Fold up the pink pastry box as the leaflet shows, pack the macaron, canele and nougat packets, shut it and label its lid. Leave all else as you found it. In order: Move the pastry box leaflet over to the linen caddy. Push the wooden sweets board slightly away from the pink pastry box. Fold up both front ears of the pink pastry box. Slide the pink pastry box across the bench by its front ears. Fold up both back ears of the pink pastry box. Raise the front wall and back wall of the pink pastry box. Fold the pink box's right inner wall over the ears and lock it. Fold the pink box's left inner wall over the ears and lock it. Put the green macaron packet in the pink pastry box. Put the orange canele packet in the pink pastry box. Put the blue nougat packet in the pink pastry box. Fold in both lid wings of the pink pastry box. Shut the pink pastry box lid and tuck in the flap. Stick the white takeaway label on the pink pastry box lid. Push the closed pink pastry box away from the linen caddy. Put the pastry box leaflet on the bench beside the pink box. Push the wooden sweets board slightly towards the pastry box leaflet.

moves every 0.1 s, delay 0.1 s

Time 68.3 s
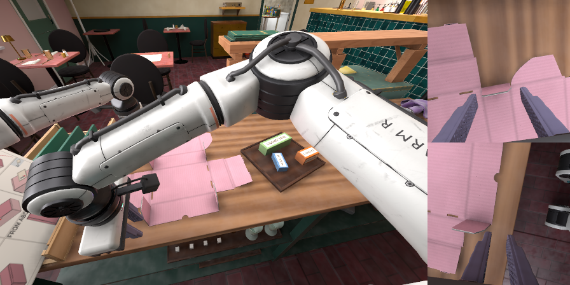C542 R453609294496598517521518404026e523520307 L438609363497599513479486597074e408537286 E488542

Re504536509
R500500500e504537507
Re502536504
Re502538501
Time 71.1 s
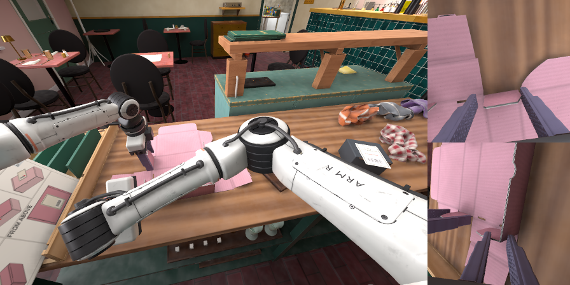C542 R447615320486576564516565426028e523551309 L438621362497599515479485597074e407543286 E488542

hold
L501501498
L501499497497501499500
L501494493494501499500
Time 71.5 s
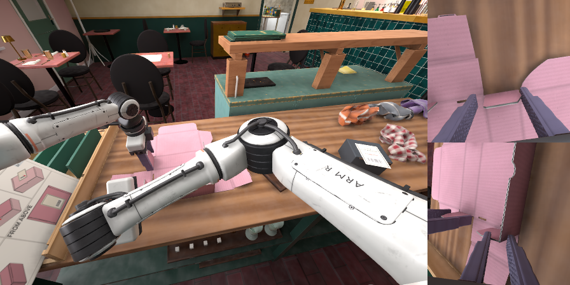C542 R447615321486575564516566426028e523551309 L438621362497599515479485597074e407543286 E488542

L502489489492500498500
L504487486491500498500
L504489484490500498500e506491503
L505491483490501498500
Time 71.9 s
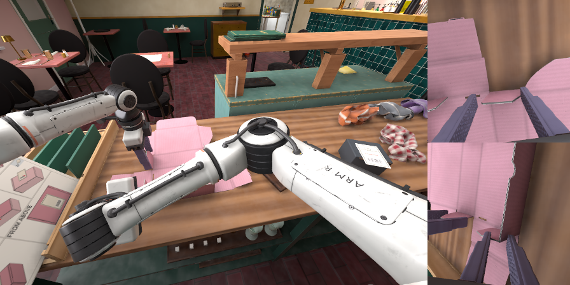C542 R447615320486575564516566427028e523551309 L438617359499600507479493598074e409541286 E488542

L504493482491501498500
L504495481491500498500
L504497480491500499500
L504499480493500499500
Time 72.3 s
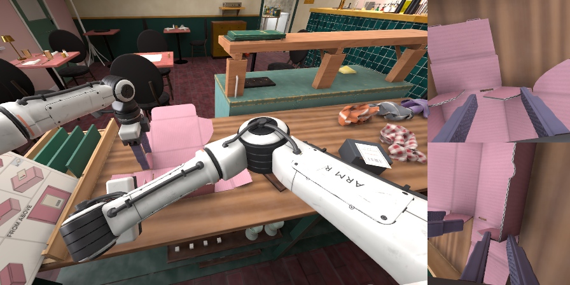C542 R447615321486575564516566427028e523551309 L440611353501600497479503598074e409538287 E488542

L504502479495500499500
L503504480
L503506480
L503509481500500500500
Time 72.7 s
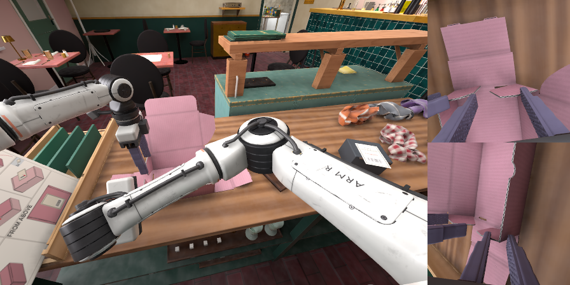C542 R447615321486575565516566427028e523551309 L441610346502600493479507598074e405537285 E488542

L503511483502500501500
L502510488501501500500
L500507495
L499505498498500500500
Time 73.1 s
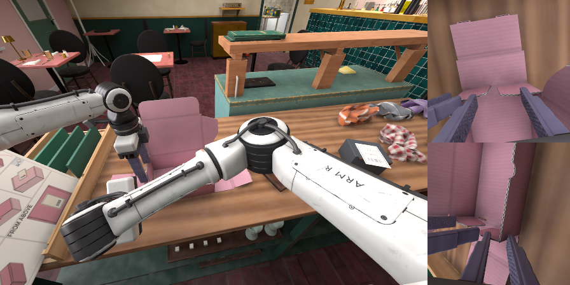C542 R447615321486575565516566427028e523551309 L443611340501600498480502598074e399538281 E488542

L499505499
hold
R502508500497500499505 L499506499498500500489
L499509498499500500500
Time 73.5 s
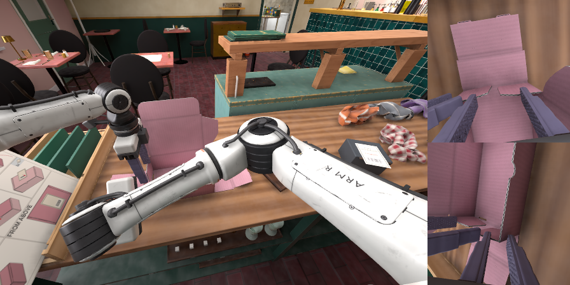C542 R447615321486575565516566427028e523551309 L443611340500600498480502598074e399538281 E488542

L500513497500500500500
R502504497 L499516496500500500500
R503497494 L499517497501500500500
R504487490 L499518497
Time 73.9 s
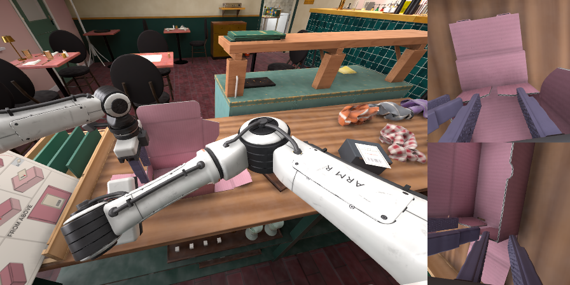C542 R448614319486576563516565426033e524550309 L443612340500600502480498598062e397538280 E488542

R505480491
R504486494
L499518495
hold
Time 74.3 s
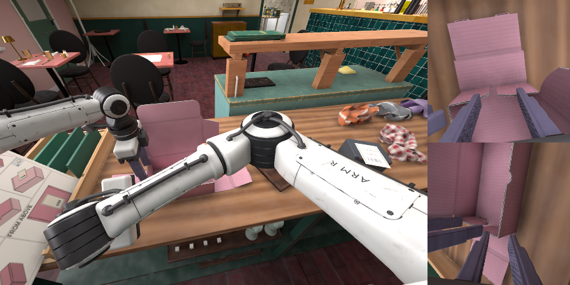C542 R449608316486577563516564425033e524548310 L443612340500600502480498598062e397538280 E488542

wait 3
R499501502
R498502502
hold
hold
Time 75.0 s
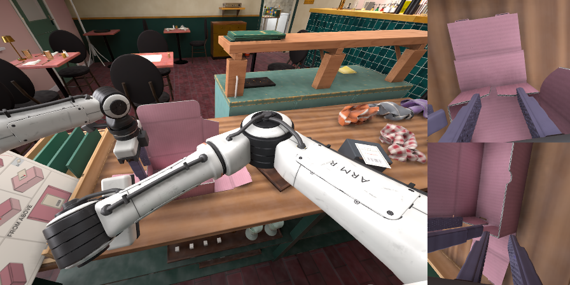C542 R449609316486577563516564425033e524548310 L443612340500600502480498598062e397538280 E488542

hold
R523495507500500500468
R547489513
R557487517499502501500e553488521
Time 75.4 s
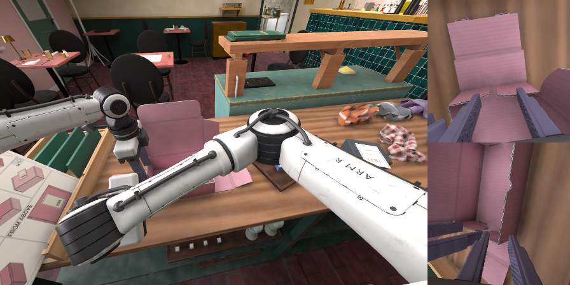C542 R456607318486576563516564425033e527548312 L443612340501600502480498598062e397538280 E488542

R556489518498505502500
R554493521494514506500
R553497523489524511500
R549500524487530514500
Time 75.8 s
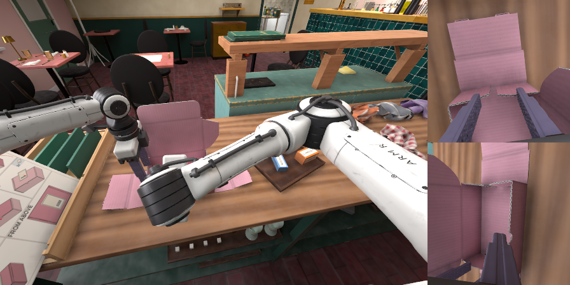C542 R480603326489579560500560420000e551545319 L443613340500600502480498598062e397538280 E488542

R546502524486532514500
R544502524486532515500e550507493
R543503523486532515500
R544505524486532514500
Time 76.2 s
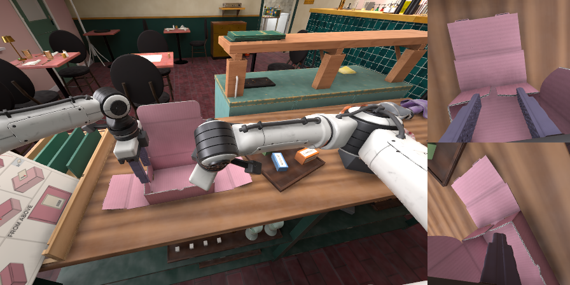C542 R502603336494590543444533424000e580551316 L443613340500600502480498598062e397538280 E488542

R544508525486531513500
R542513525487528510500
R539518525487524508500
R536522524488521506500
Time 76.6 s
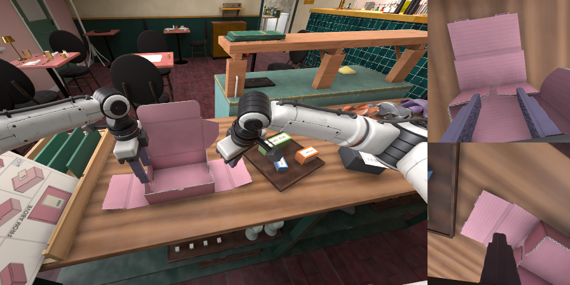C542 R521608347494596526413508451000e596554309 L443613340500600502480498598062e397538280 E488542

R534524524488519504500
R533524524488518503500
R531522522489516503500
R520514514494510502500
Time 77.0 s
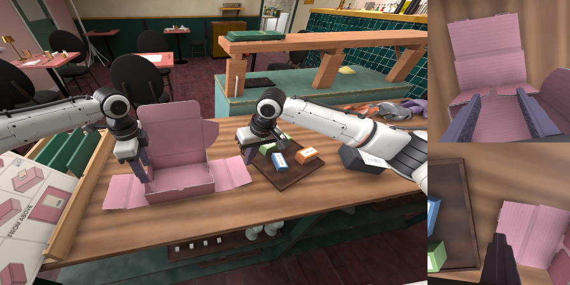C542 R534617355493599512404497474000e600556306 L443613340500600502480498598062e397538280 E488542

hold
R499501501
hold
R499503501
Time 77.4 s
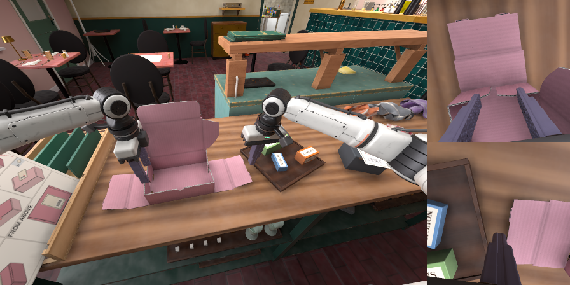C542 R537619357492599509402495480000e601557305 L443613340500600502480498598062e397538280 E488542

R498510501
R498519500e499503500
R498523500
R497520501
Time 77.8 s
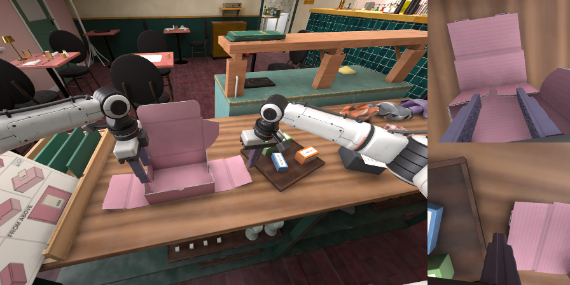C542 R537624357493599509402495479000e601558305 L443613340500600502480498598062e397538280 E488542

R493509499499500503500
R489495498498500506500
R487484499498500510500
R484478498498500513500
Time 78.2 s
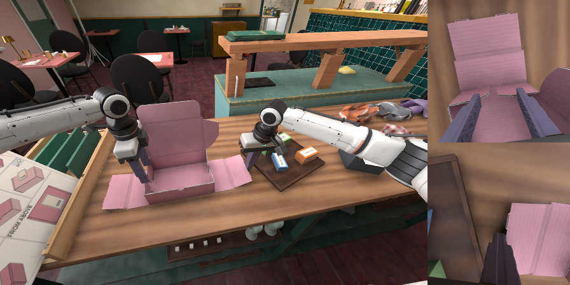C542 R534626357487599508403489480000e601560305 L443613340500600502480498598062e397538280 E488542

R481475497497500514500
R480476497497500514500
R479477497497500513500
R477478497497500512500
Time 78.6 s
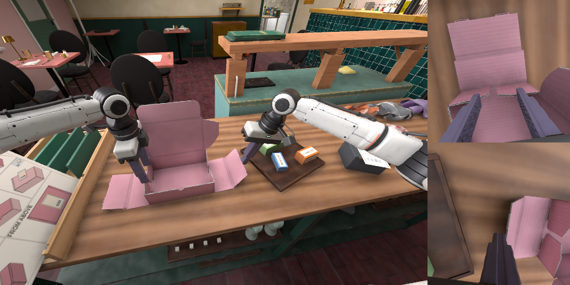C542 R528615355468595504407469481000e605559303 L443613340500600502480498598062e397538280 E488542

R474479496498500510500
R470480495498500509500
R466481494498499509500
R467484494498499508500
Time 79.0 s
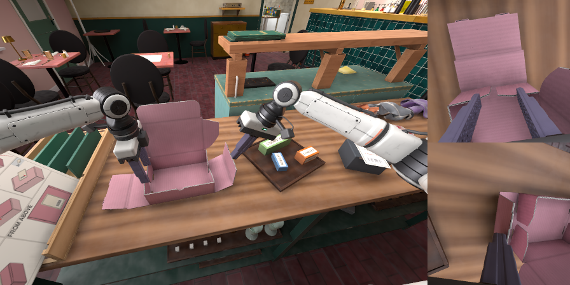C542 R515604352453588501413454482000e602559304 L443613340500600502480498598062e397538280 E488542

R479491497499500505500
hold
hold
hold
